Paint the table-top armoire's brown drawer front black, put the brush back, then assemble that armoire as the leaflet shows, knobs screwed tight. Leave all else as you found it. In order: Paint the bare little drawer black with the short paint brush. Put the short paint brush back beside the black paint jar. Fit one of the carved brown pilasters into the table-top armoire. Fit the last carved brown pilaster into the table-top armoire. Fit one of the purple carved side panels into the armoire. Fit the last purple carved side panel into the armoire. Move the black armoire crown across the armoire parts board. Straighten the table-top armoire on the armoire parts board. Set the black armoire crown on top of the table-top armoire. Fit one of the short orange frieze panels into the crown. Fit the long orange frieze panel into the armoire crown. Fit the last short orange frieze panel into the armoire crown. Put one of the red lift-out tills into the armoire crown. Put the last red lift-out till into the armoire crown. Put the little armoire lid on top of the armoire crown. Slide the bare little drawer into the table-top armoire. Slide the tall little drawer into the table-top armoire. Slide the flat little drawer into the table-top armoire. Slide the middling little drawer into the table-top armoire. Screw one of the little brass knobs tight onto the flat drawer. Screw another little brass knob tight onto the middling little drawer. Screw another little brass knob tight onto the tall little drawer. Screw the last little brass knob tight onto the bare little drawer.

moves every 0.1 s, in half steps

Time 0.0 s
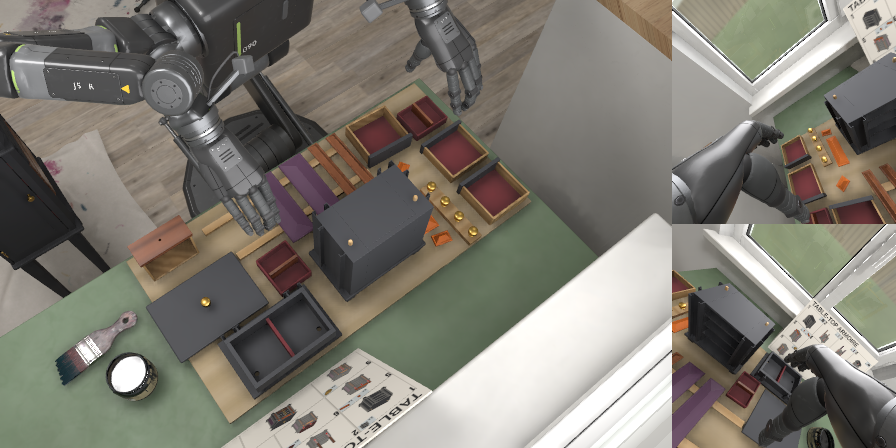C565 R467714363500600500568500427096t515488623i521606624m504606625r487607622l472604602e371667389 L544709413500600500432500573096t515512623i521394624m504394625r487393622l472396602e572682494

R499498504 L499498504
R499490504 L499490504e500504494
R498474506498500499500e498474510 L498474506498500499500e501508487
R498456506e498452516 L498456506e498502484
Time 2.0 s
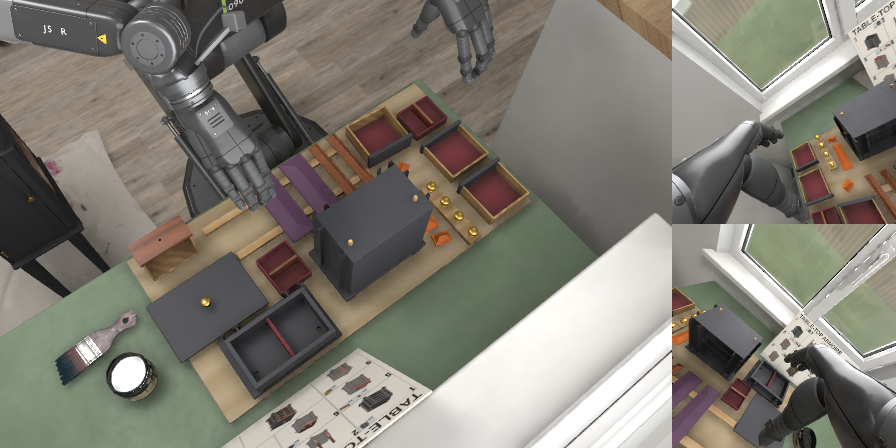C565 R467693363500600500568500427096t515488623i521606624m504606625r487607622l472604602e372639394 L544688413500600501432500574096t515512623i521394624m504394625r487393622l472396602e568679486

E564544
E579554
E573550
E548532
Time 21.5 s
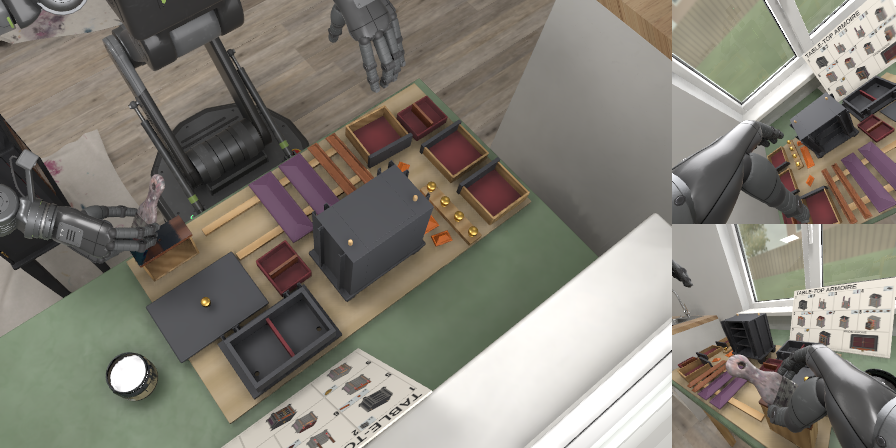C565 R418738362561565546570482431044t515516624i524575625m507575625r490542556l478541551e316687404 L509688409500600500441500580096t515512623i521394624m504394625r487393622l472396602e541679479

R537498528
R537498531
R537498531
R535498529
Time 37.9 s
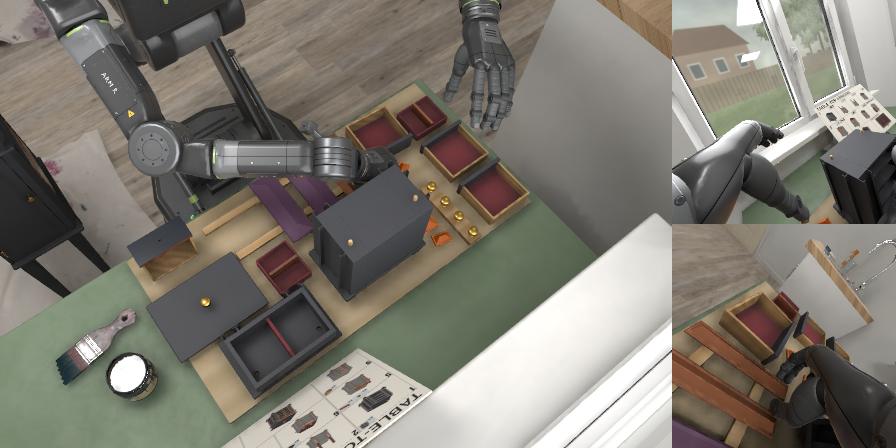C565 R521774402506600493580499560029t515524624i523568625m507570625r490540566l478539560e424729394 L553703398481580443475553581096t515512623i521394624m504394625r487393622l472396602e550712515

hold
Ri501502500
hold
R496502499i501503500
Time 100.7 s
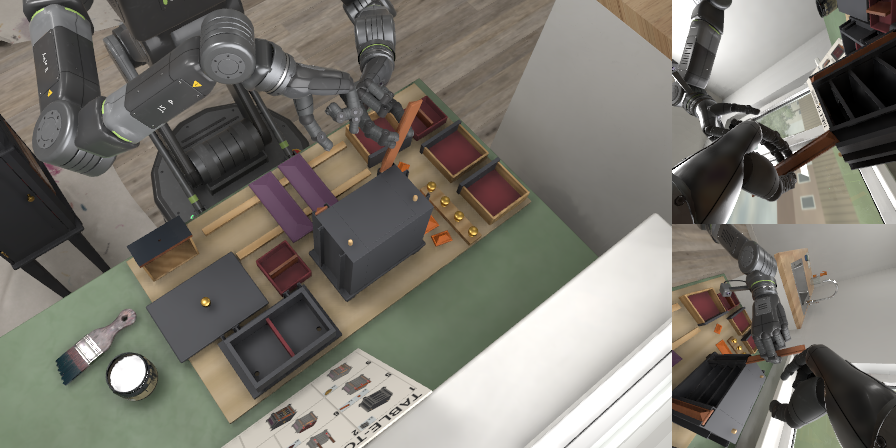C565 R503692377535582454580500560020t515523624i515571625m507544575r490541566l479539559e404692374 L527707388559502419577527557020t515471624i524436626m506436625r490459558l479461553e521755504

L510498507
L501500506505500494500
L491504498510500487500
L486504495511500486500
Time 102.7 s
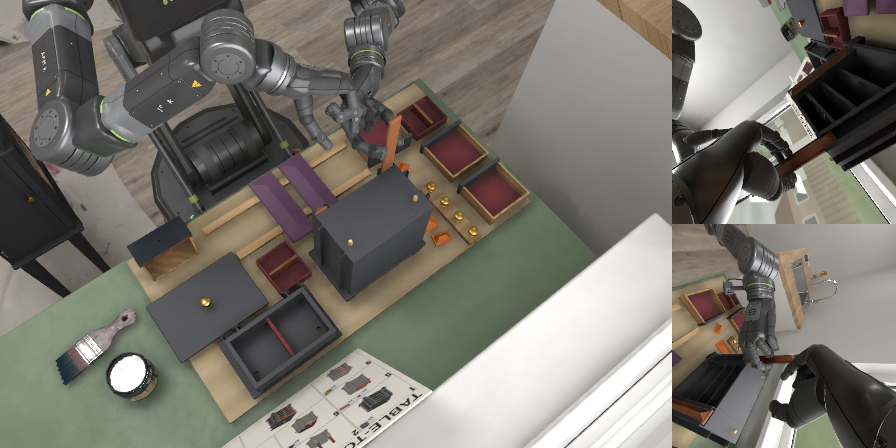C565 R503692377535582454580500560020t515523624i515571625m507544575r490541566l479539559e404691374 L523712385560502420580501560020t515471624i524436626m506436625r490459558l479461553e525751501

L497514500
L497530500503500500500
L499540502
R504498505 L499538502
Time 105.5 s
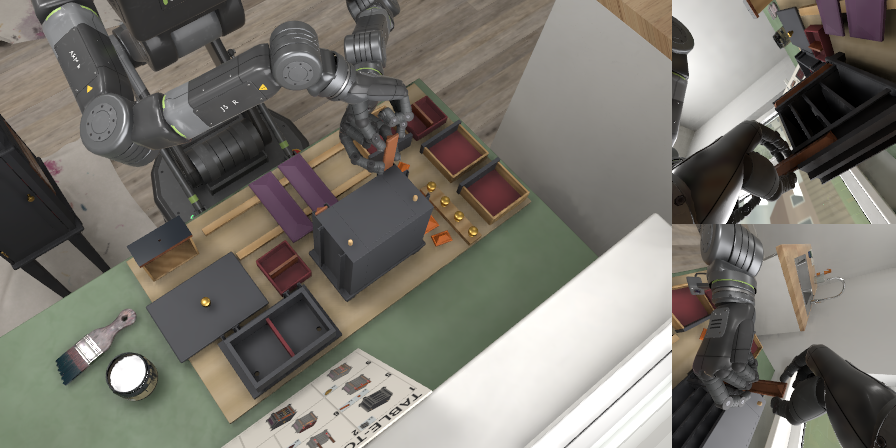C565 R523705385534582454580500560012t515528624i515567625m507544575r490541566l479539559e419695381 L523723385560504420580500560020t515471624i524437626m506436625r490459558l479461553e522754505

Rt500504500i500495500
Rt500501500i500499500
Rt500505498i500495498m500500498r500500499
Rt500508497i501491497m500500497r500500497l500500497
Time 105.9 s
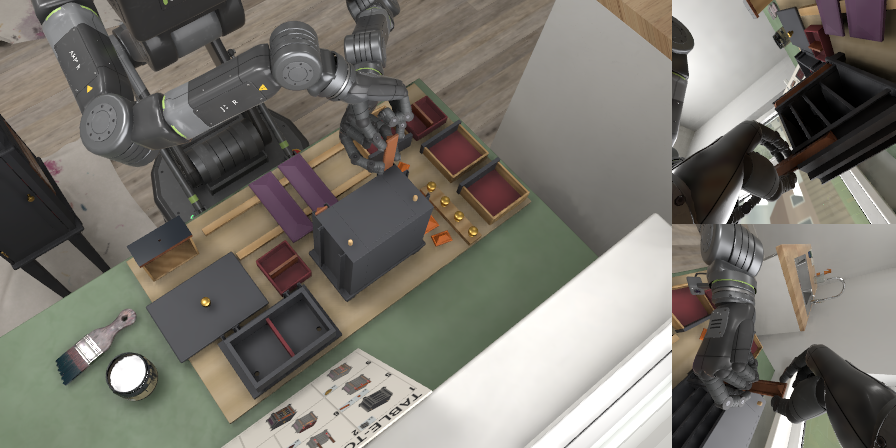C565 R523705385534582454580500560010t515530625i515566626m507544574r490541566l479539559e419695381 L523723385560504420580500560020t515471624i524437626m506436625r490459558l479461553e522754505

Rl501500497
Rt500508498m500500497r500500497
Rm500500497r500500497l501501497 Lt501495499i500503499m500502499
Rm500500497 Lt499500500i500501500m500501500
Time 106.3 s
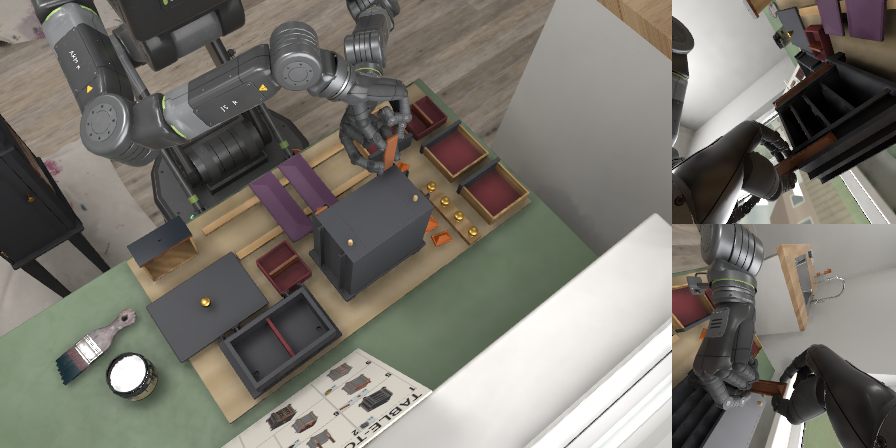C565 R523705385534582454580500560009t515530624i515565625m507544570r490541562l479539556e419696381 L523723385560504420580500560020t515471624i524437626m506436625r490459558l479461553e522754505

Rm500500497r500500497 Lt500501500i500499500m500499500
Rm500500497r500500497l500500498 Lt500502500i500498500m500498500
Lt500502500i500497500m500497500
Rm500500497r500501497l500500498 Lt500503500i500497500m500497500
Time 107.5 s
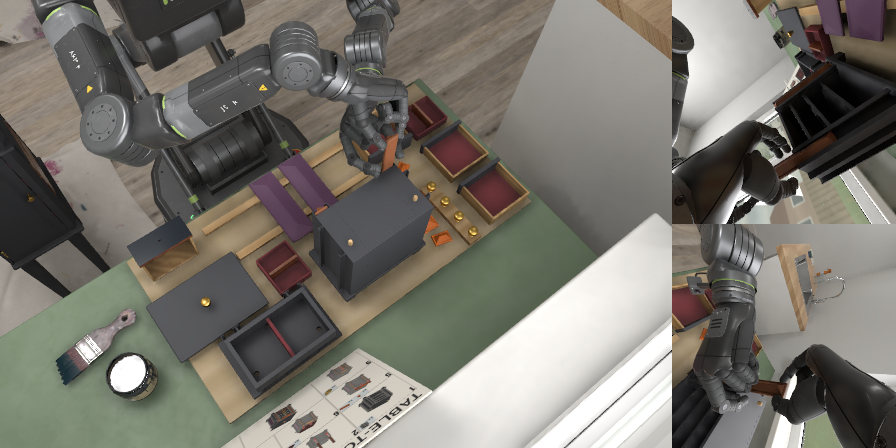C565 R523705385534582454580500560010t515530624i515565625m507545563r490542556l478541551e419696381 L523723385560504420580500560036t514479624i524427626m506428625r490460564l479462558e522754505

hold
Ll500499501
L490498513
L477498530
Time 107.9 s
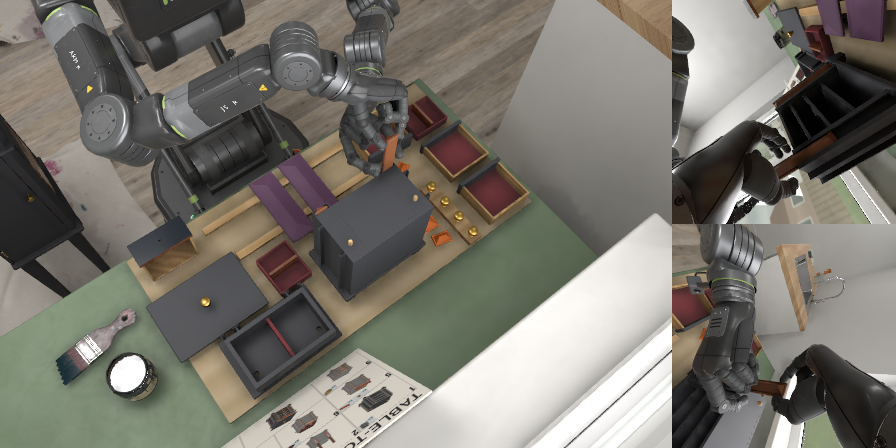C565 R523705385534582454580500560010t515530624i515565625m507545563r490542556l478541551e419696381 L522723386560504420580500560036t514479624i524427626m506428625r490460565l478461559e522754506

L467504543
L462512547e473526539
R497510500 L466518542e471526538
R497534500 L474514531e478518529
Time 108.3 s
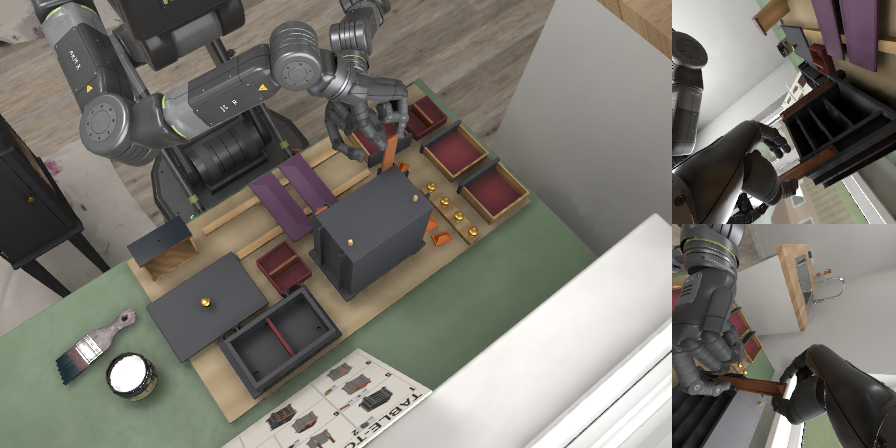C565 R523706385534582454580500560010t515530624i515565625m507545563r490542556l478541551e419696381 L516726395559504420580500560036t514479624i524427626m506428625r490460565l478461560e517759514

R497554500 L486508519e488510519
R498562499 Le494504508
R500558500
R497550500
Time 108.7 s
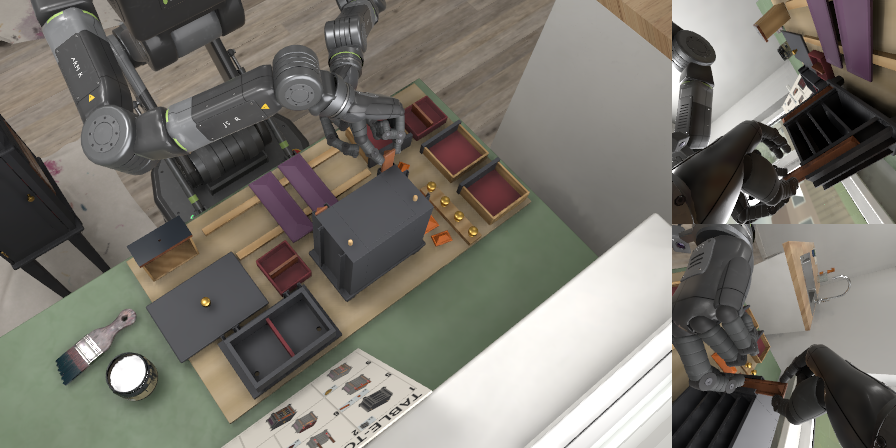C565 R523718385534582454580500560010t515530624i515565625m507545563r490542556l478542551e417703380 L514727397560504420580500560036t514479624i524427626m506428625r490460565l478461560e516760516

R497542500 L497498500
R498530499
R498516499
hold
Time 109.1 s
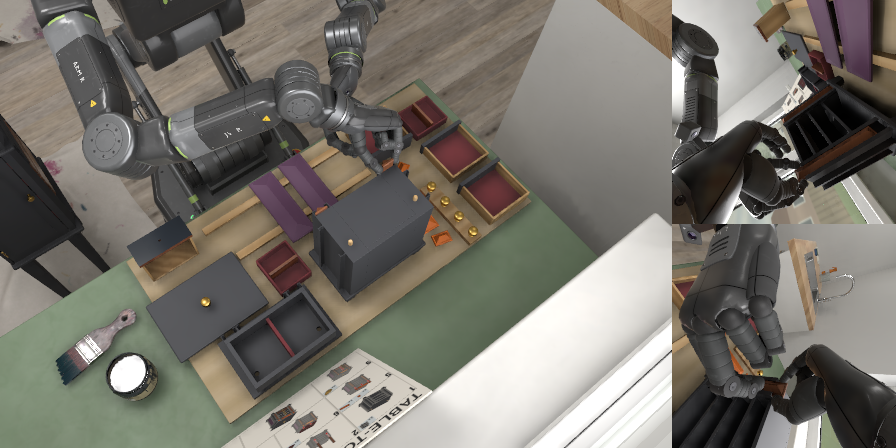C565 R523724385534582454580500560010t515530624i515565625m507545563r490542556l478542551e416707381 L514727397560504420580500560036t514479624i524427626m506428625r490460565l478461560e516760516

hold
hold
hold
Rt500506499i501494499r500501499 Lt501503500i500498500m500497500
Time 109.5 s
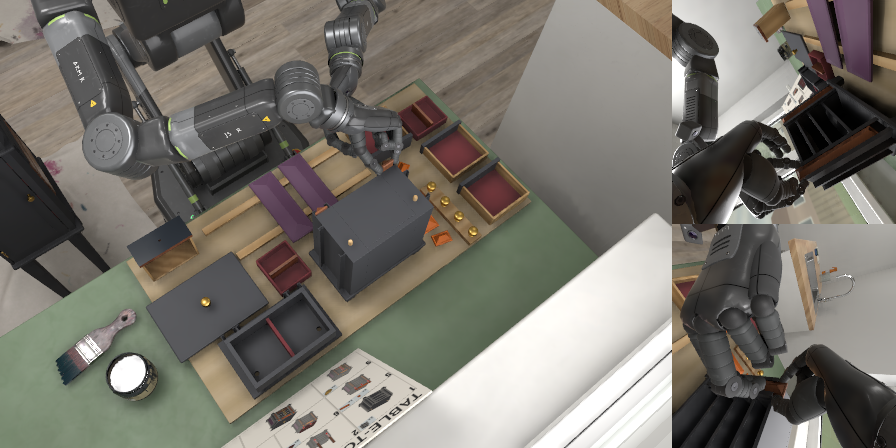C565 R523725385534582454580500560010t515530624i515565625m507545563r490542556l478542551e416707381 L514727397560504420580500560036t514479624i524427626m506428625r490460565l478461560e516760516

Rt500502500i500498500r500501500 Lt501508500i500492500m500492500
Rt500499500i500501500r500499500 Lt500513500i500487500m500487500
Rt500498500i500501500r500499500 Lt500511500
Rt500498500i500502500
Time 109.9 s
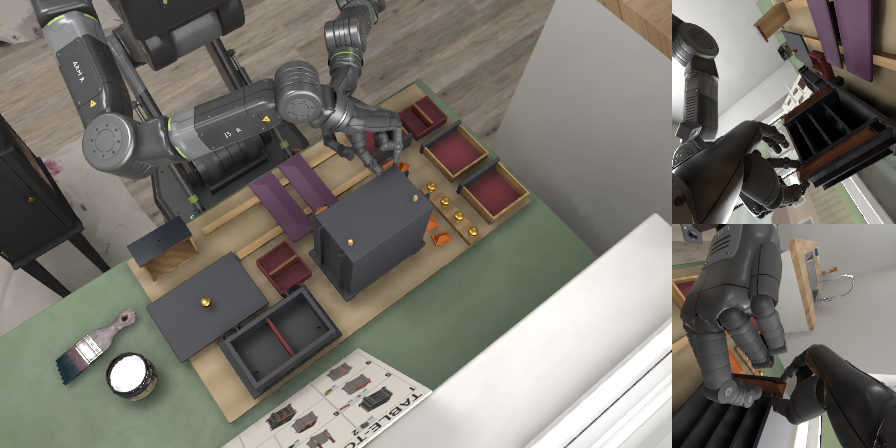C565 R523725385534582454580500560011t515530624i515567625m507545563r490542556l478542551e416707381 L514727397560504420580500560058t515489624i524416626m506416625r490460565l478461560e516760516

Rt500497500i500502500
Rt500494500i500504500
Rt499493500
Rt499493500i500501499
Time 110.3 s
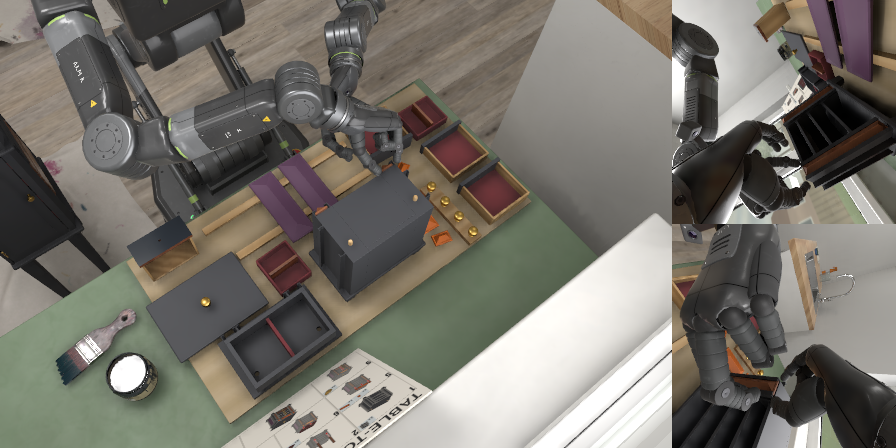C565 R523725385534582454580501560016t516527624i515570625m507545563r490542556l478542551e416707381 L514727397560504420580500560062t515492624i524414626m506414625r490460565l478461560e516760516

Ri500499500
Ri500499500 L496500499
L480514493506500505500
Rt500498501 L465528483516500512500
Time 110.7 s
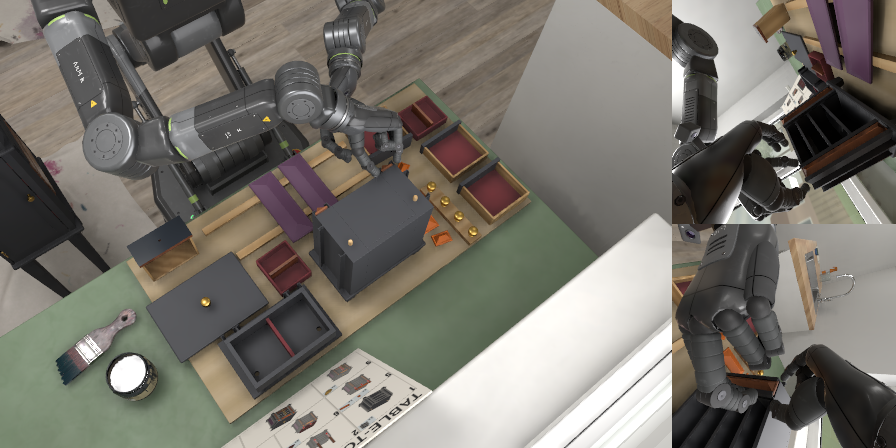C565 R523725385534582454580501560019t515523623i515570625m507545563r490542556l478542551e416707381 L513728397560506420580500560062t515492624i524414626m506414625r490460565l478461560e515761515

Rt500499501 L456534479527498521500
R497494500 L453534479537498528500
R496472502 L453532482542496534500
R495446506m500500501r500500501l500500501 L455530483545498537500
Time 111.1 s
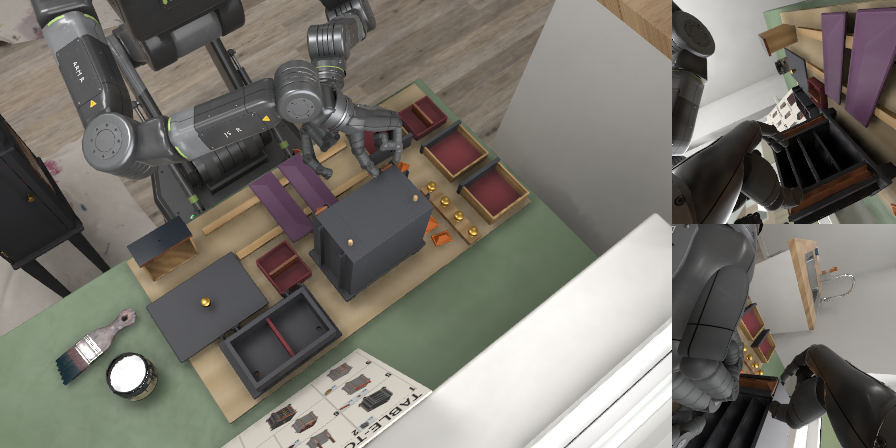C565 R523723384534582454580501560020t515522624i515570625m507545563r490542556l478542551e416706381 L504737392557536426579500561062t515492624i524414626m506414625r490460565l478461560e510762503

R492428511i500501500m500499505r500499502l501498503 L452530484546498535500e505474421
R488424509498500499500m500498507r500499506l501498505e502456494 L454530485546498535500e523460430
R474424491493500492500m499498508r500499504l500499503e482460487 L455532486546498535500e538448436
R463426469487500488500i500501500m499500506l500499502 L455532486545500537500e532448441
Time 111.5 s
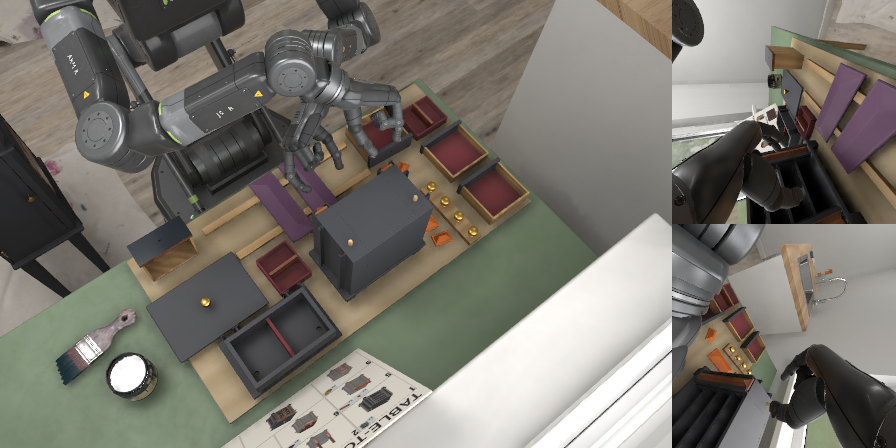C565 R520708385536580452580500560020t515522624i515571625m507543569r490541561l479540555e416698379 L494745390544571445578499562063t515492624i524414626m506414625r490460565l478461560e513754488

R453432459484500488500m500500502r500500502l500500503 L452536487545500537500e528450446
R452436461484500488500m500500502 L450536487545500537500e526446449
R460448470487500490500m500500502r500500502l500501503 L452536491545502537500e522448454
R474464481r500500502l501500502 L453534492545502537500e501462456
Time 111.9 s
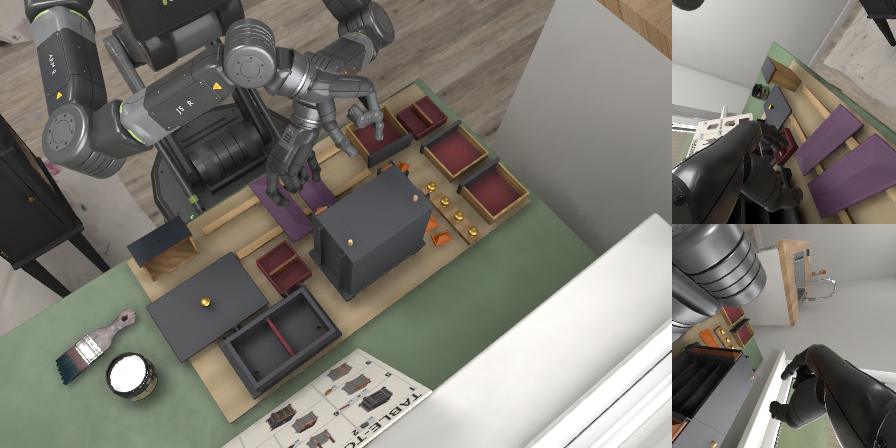C565 R511695376542571444580500560020t515522624i515572625m506543573r490541563l478540558e406694375 L483754388523593473579499562063t515492624i524414626m506414625r490460565l478461560e518744477

R489482492r500500502 L458532496539502535500e482482461
Rr500500502 L464526498531502529500
Rr500500502l500500501 L474522501523502520500
L484516501515502514500
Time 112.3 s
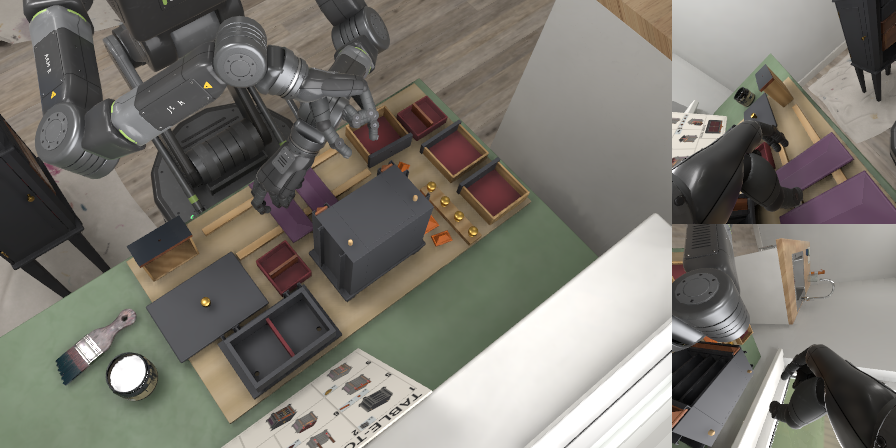C565 R510693375542571444580500560021t515522624i515572625m506543574r490540565l479539559e405693375 L475761388503600497580500560063t515492624i524414626m506414625r490460565l478461560e514741470

L493508502
hold
hold
hold
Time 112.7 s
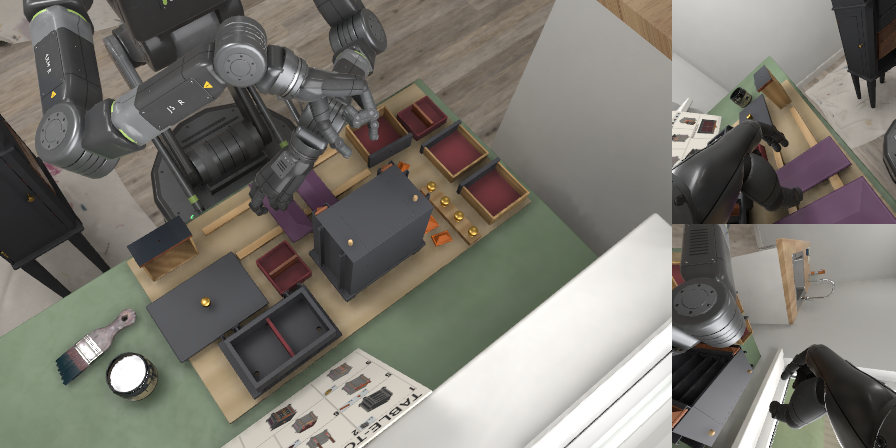C565 R510693375542571444580500560021t515522624i515572625m506543574r490540566l478539560e405693375 L474762388500600500580500560063t515492624i524414626m506414625r490460565l478461560e513741470

hold
hold
hold
R502498504 L502500501
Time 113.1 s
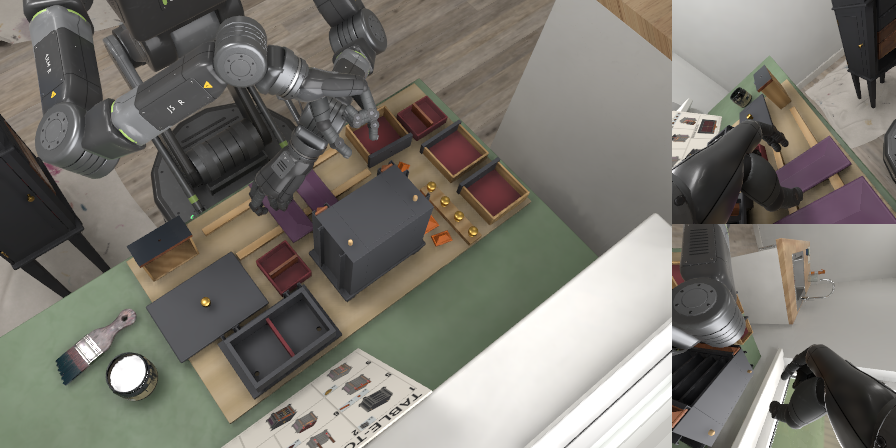C565 R510693375542571444580500560021t515522624i515572625m506543574r490540566l479539560e405693375 L474762388500600500580500560063t515492624i524414626m506414625r490460565l478461560e513741470

hold
L500498503
hold
hold
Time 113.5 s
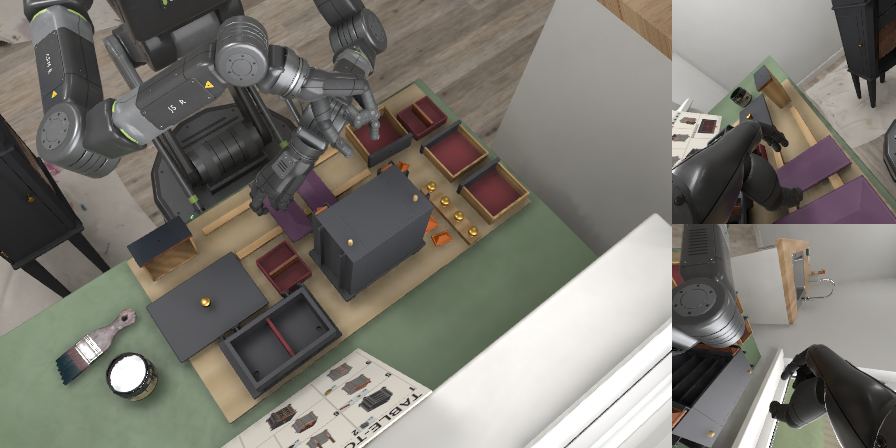C565 R510693375542571444580500560021t515522624i515572625m506543574r490540566l479539560e405693375 L474762388500600500580500560063t515492624i524414626m506414625r490460565l478461560e513742470

hold
L500518503
L500538503
L500546503
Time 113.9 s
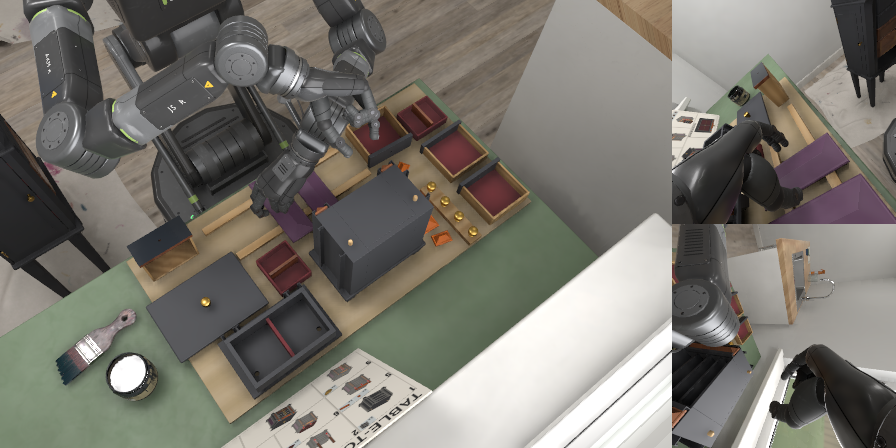C565 R510693375542571444580500560021t515522624i515572625m506543574r490540566l479539560e405693375 L474766388500600500580500560063t515492624i524414626m506414625r490460565l478461560e513743471

L500540503500500500500
L499530502
L496520499
L496510499
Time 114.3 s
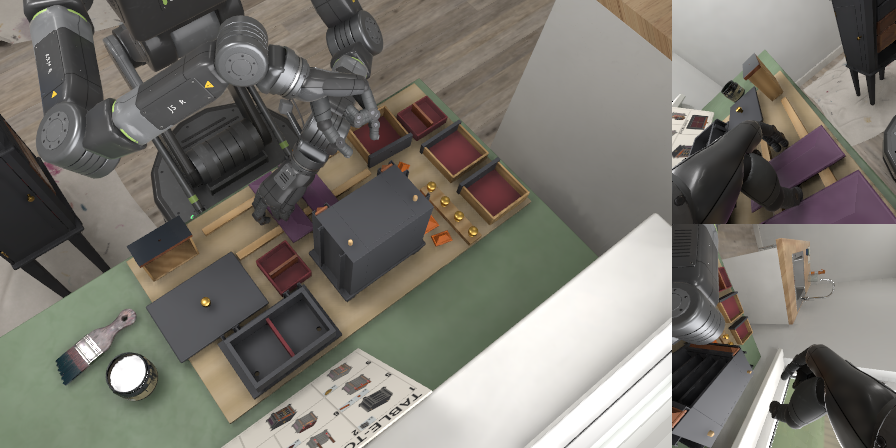C565 R510693375542571444580500560021t515522624i515572625m506543574r490540566l479539560e405693375 L474773388500600500580500560063t515492624i524414626m506414625r490460565l478461560e511745473

hold
hold
R499498502 Lm500499500
hold
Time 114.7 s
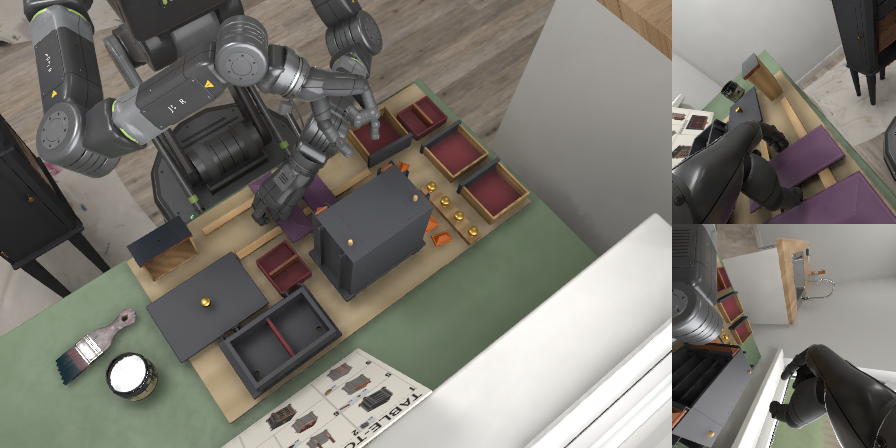C565 R510693375542571444580500560021t515522624i515572625m506543574r490540566l479539560e405693375 L474774388500600499580500560062t515492624i524415626m506415625r490460565l478461560e511745473

L499500502i500499499m500498500
L499496502
L499494502
hold
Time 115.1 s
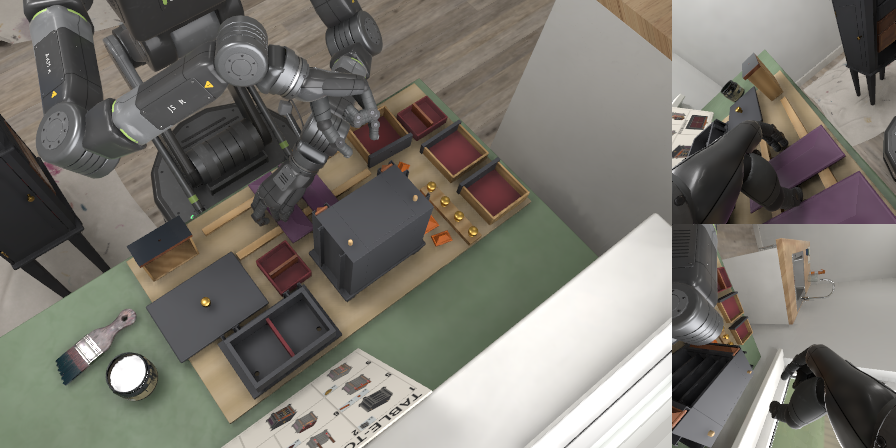C565 R510693375542571444580500560021t515522624i515572625m506543574r490540566l479539560e405693375 L474773388500600500580500560063t515492624i524414625m506414625r490460565l478461560e511745473

hold
Lm500501500
Li500500501
Lt500497500i500505501m500503500
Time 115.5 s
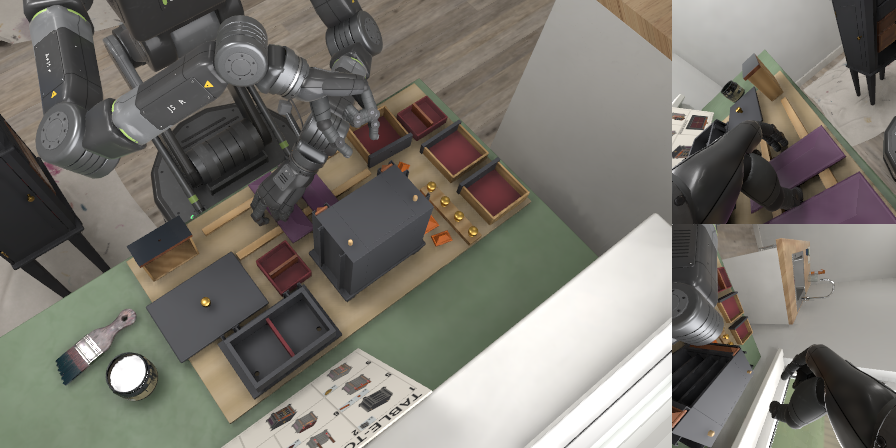C565 R510693375542571444580500560021t515522624i515572625m506543574r490540566l479539560e405693375 L473773388500600500580500560064t515492624i524414625m506414625r490460565l478461560e511745473

Lt500495500i500506500m500505500
Lt500495500i500505500m500505500
Lt500495500i500505500m500505500
Lt500501500i500505500m500505500
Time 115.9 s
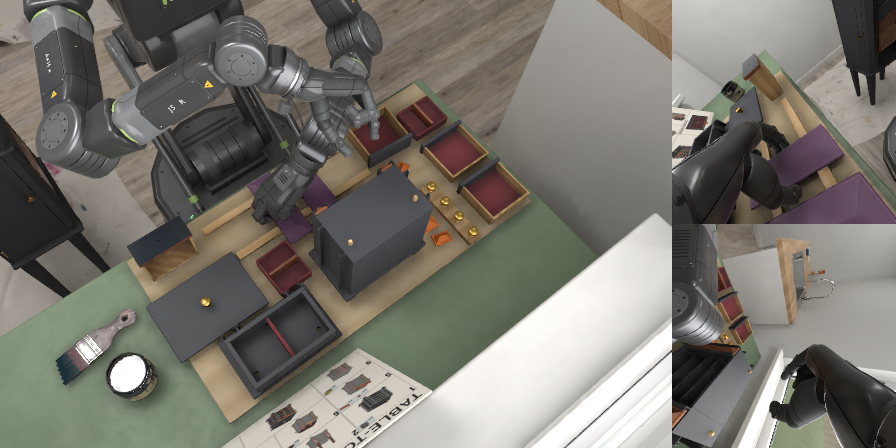C565 R510693375542571444580500560021t515522624i515572625m506543574r490540566l479539560e405693375 L473773388500600500580500560054t515488624i524419625m506419625r490460565l478461560e511745473

Lt500501500i499500500m500501500
Lt500494500i499501500m500501500
Lt501486499i499503499m500502499r500499498l501500498
Lt501483498i500507499m500506498r500500497
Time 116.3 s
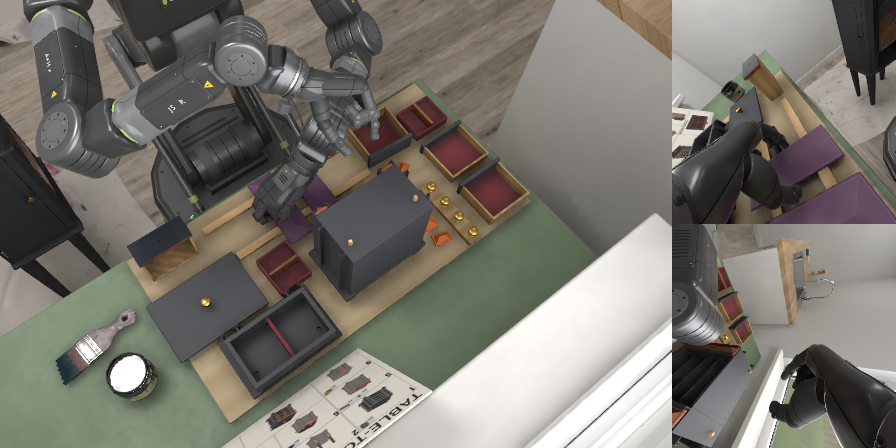C565 R510693375542571444580500560021t515522624i515572625m506543574r490540566l479539560e405693375 L473773388500600500580500560053t515488624i523420625m506420625r490460565l478461559e511745473

Lt501486498i500508499m500507498l501500497
Lt501486498i500510499m500509498r500500497
Lr500500497l501500498
Li499509499m499508499l500500498
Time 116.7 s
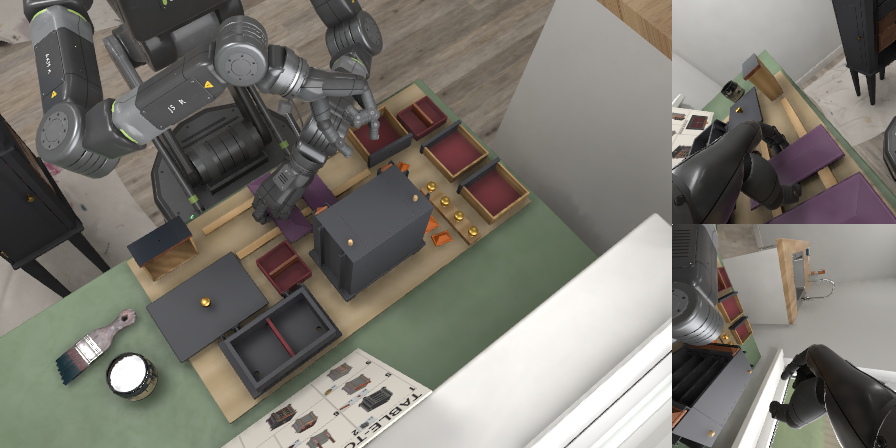C565 R510693375542571444580500560021t515522624i515572625m506543574r490540566l479539560e405693375 L473773388500600500580500560051t515487624i524421625m507421625r491460561l479461556e511745473

Lr500500497l500500498
hold
Lm500507499r499499497l500499498
hold
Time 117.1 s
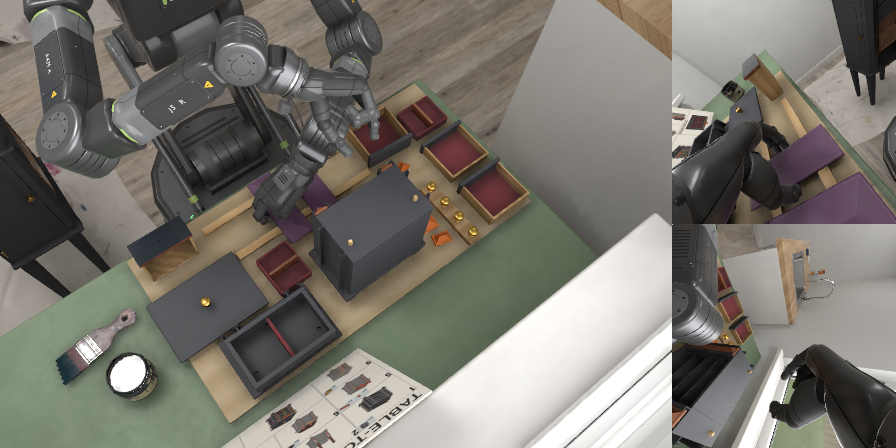C565 R510693375542571444580500560021t515522624i515572625m506543574r490540566l479539560e405693375 L473773388500600500580500560051t515487624i523421625m506421625r491460559l479460554e511745473

hold
Ll501501500
hold
hold
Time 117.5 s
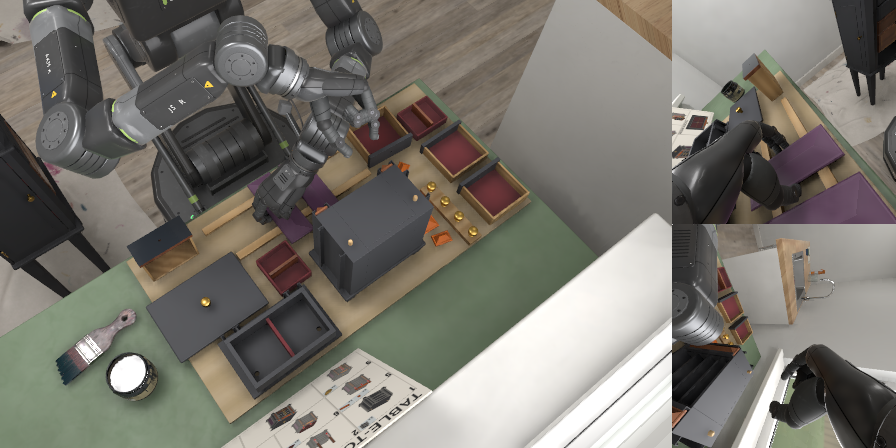C565 R510693375542571444580500560021t515522624i515572625m506543574r490540566l479539560e405693375 L473773388500600500580500560051t515487624i523421625m506421625r490460557l479460553e511745473

Ll501501501
hold
hold
hold
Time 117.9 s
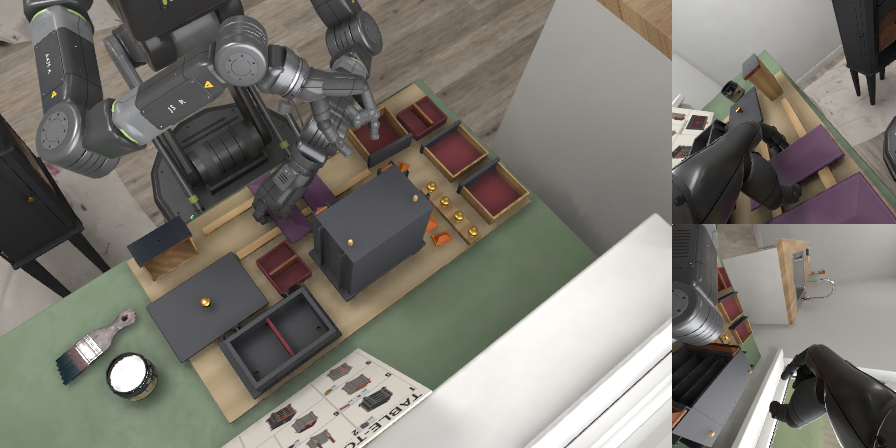C565 R510693375542571444580500560021t515522624i515572625m506543574r490540566l479539560e405693375 L473773388500600500580500560051t515487624i523421625m506421625r490460557l479461554e511745473

hold
hold
Rt500504500i500496500 L498476506
R499496504t500505499r500500499l500500499 L500452510
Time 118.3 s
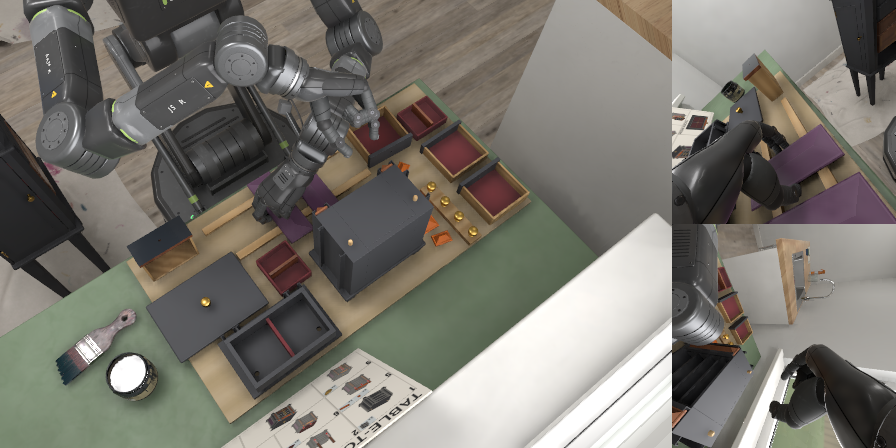C565 R510693375542571444580500560020t515523624i515571625m506543574r490540566l479539560e405693375 L473772388500600500580500560051t515487624i523421625m506421625r490459558l479461554e511745472

Rt500502500i500498500r500499500l501500500 L507432518501494506500
R499496504497500500500t500502500i500498500r500499500 L519422524500488513500
Rt501505499i501494499m500500499r500500499l500500499 L539412537501476526500e553486535
Rt500501500i500499500m500500501r500501500l500499500 L557408548501466536500e561492556
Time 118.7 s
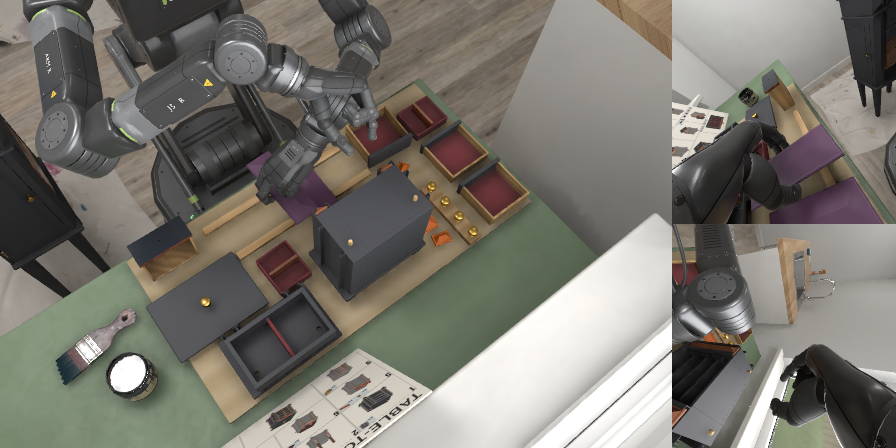C565 R510693375542570443580500560014t515527624i515567625m506543574r490540566l479539560e405693375 L477756393491600499574507567051t515487624i523421625m506421625r490459558l479461554e518742475

Rt500504499i500495499m500500499r500501499l500500499 L573414553502460544500
Rt499498501i499502501m500500501r500500501l500500501 L577422551502460547500
L581428546501460548500
L581434539501462548500
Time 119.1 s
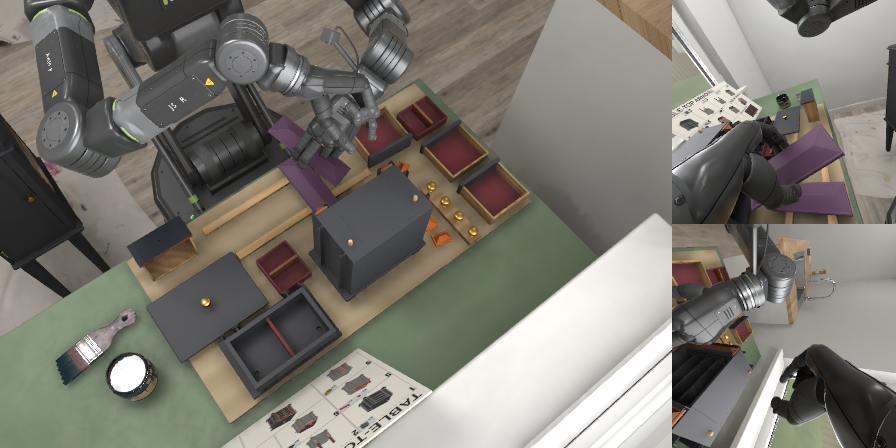C565 R510693376542570443580501560013t515527624i515567626m506543574r490540566l478539560e405693375 L492739403460591493546527585051t515487624i523421625m506421625r490459558l479461554e526744490

Rt500499500 L584438531501462548500
L583438523501464548500
L583440513500466550500
L580440503500466550500
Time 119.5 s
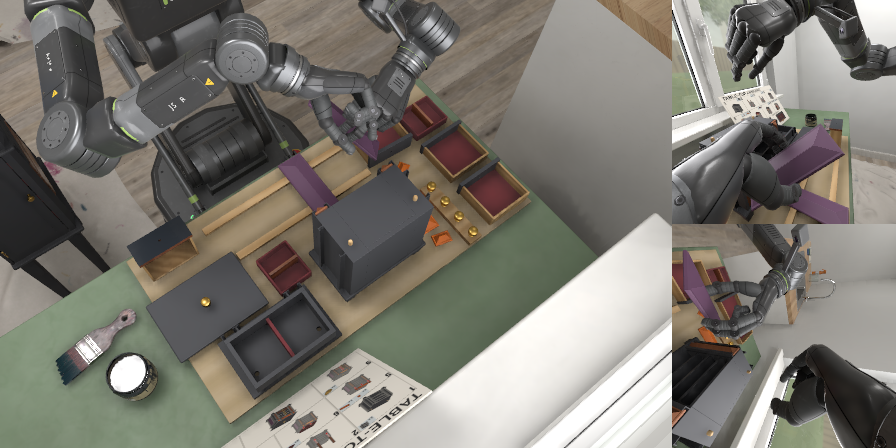C565 R510693376542570443580501560014t515526624i515567626m506543574r490540566l478539560e405693375 L509726407434572479511537592051t515487624i523421625m506421625r490459558l479461554e529746499

L577442491499468552500
L577442478500468553500
L569444462500470553500
L563444450497470553500
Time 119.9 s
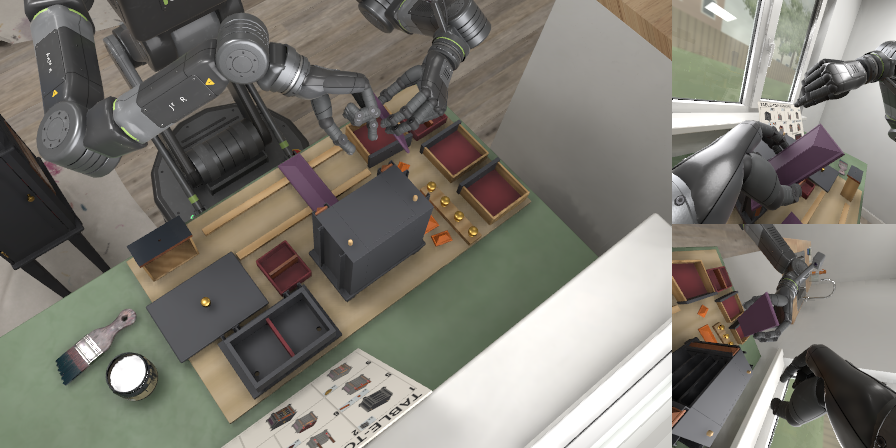C565 R510693376542571443580501560014t515526624i515567626m506543574r490540566l478539560e405693375 L525713402418544462476533591051t515487624i523421625m506421625r490459558l479461554e529746498

L557450435495470554500
L550456425496472552500
L535468421496476545500
L523484427497480538500
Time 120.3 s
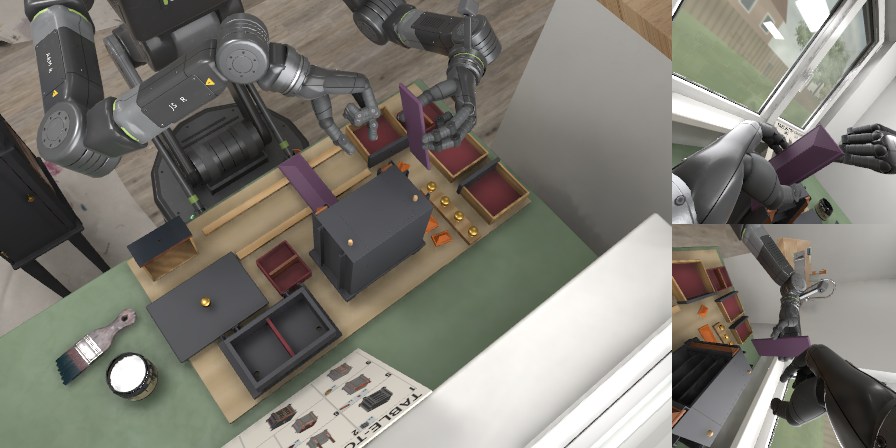C565 R510693376542571443580501560014t515526624i515567626m506543574r490540566l478539560e405693375 L536703386417511445448521583051t515487624i523421625m506421625r490459558l479461554e525744488

L511504448496486525500
L503516470498492513500
L500514487
hold
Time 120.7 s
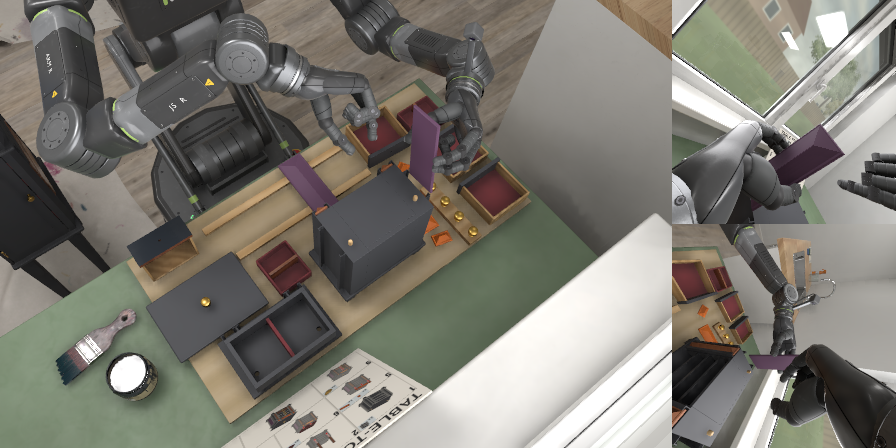C565 R510693376542571443580501560014t515526624i515567626m506543574r490540566l478539560e405693375 L538705378420500440441515579051t515487624i523421625m506421625r490459558l479461554e521745483

L497498500500498500500
hold
hold
hold
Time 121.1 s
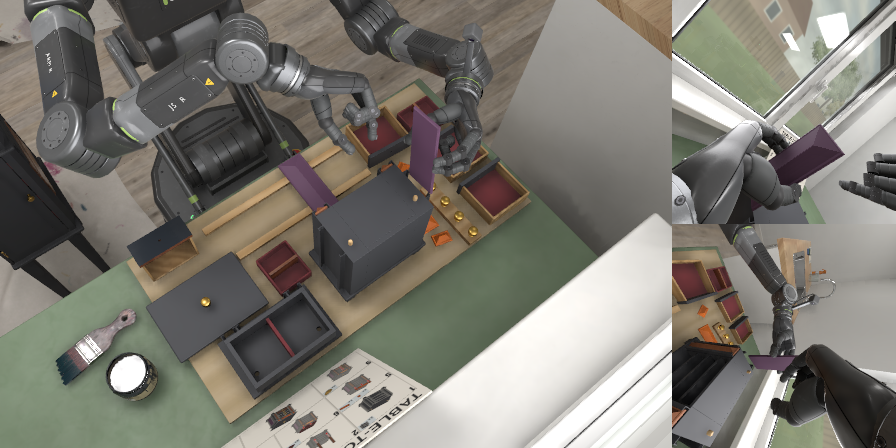C565 R510693376542570443580501560014t515526624i515567626m506543574r490540566l478539560e405693375 L538705378420500440440515579051t515487624i523421625m506421625r490459558l479461554e521746483

hold
hold
R496498502 L496496502
hold
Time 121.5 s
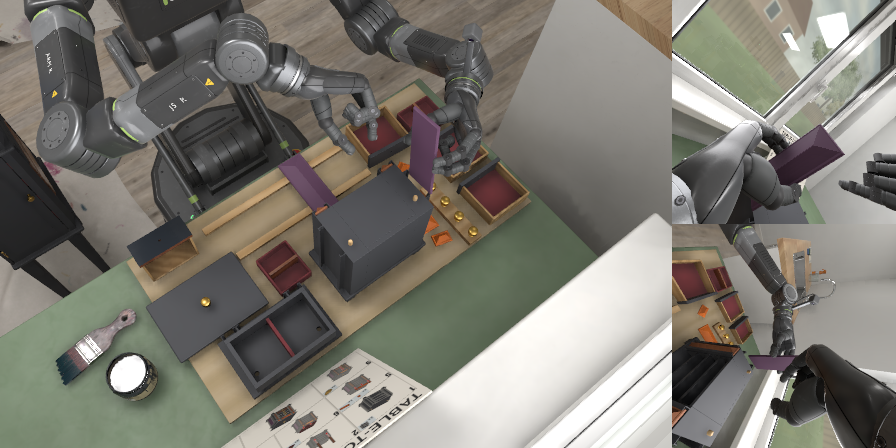C565 R510693376542571443580501560014t515526624i515567626m506543574r490540566l478539560e405693375 L537705378420500440440515579051t515487624i523421625m506421625r490459558l479461554e521746483

hold
hold
L496504502
L496510502501500498500
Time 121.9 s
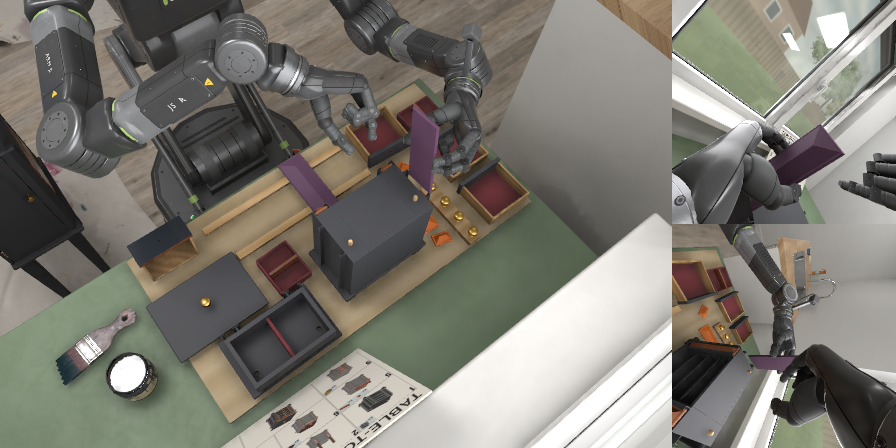C565 R510693376542571443580501560014t515526624i515567626m506543574r490540566l478539560e405693375 L537705378420500440440515579051t515487624i523421625m506421625r490459558l479461554e521746484

L496512502
L494512501
L491508498
L491500498
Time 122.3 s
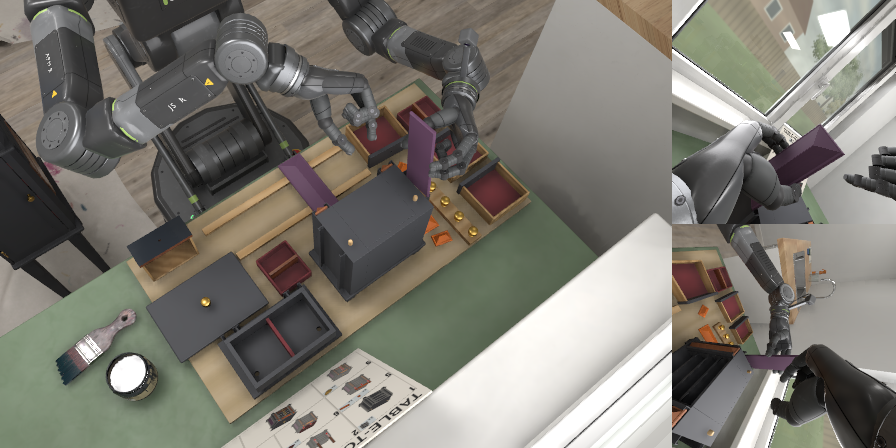C565 R510693376542571443580501560014t515526624i515567626m506543574r490540566l478539560e405693375 L536708378420501440440515579051t515487624i523421625m506421625r490459558l479461554e520747484

L489496504
L487498510
L494502508503500502500
L502506501506500505500
